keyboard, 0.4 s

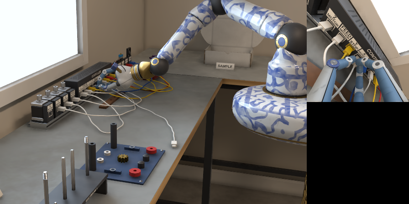R -199 470 1676, -90 36 24, 11 -34 93, 4, tips 0 -13 146, 2 1 141, -9 11 146. Base. Camera 527, 1 31 95, 100 -2 0

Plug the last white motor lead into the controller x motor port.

> a1 r1 k2 j1 x4
